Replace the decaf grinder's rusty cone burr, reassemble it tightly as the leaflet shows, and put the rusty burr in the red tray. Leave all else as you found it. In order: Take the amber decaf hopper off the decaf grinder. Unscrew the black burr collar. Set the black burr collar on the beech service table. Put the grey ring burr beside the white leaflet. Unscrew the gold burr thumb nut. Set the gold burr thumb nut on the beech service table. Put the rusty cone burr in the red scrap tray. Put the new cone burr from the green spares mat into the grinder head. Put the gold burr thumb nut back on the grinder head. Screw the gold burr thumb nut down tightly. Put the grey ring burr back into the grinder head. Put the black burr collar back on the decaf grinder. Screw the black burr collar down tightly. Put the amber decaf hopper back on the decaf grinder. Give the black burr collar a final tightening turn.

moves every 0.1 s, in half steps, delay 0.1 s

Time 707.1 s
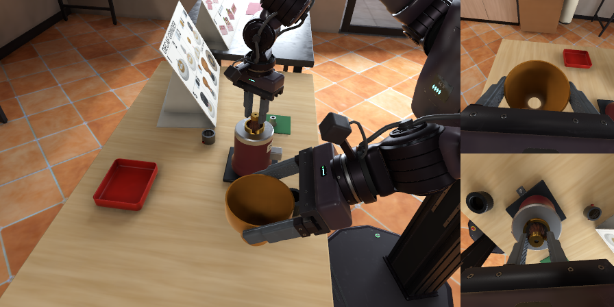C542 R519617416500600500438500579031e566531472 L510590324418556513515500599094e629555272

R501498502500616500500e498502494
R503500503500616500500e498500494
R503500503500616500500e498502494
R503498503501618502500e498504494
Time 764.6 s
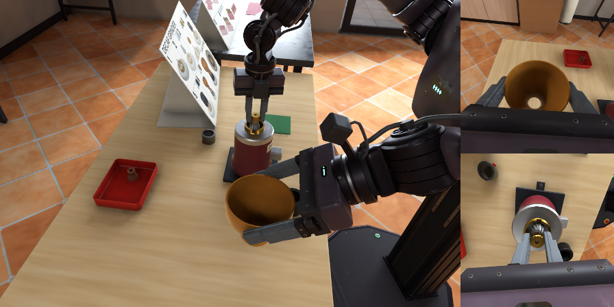C542 R519618415500600500599500484022e565532473 L510590324418556513515500599094e629555272

R501498504500618500500e499498493
R501498504500618500500e498500494
R501498504500618500500
R501498504500610500500e498504494
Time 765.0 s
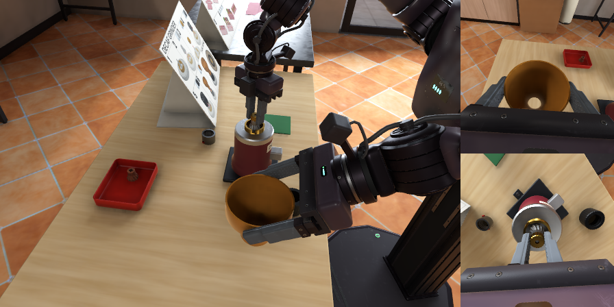C542 R519618415500600500550500413022e565533473 L510590324418556513515500599094e629555272

R501498504500568500500
hold
hold
hold
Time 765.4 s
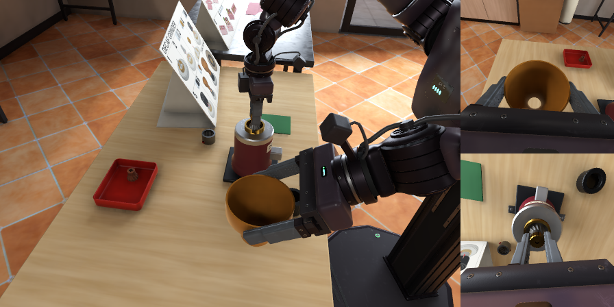C542 R519618415500600500510500401022e565532473 L510590324418556513515500599094e629555272

R501498504500498500510
R501498504500494500509
R501498504500484500500
R503498503500470500500
R504500502500434500500e505482485
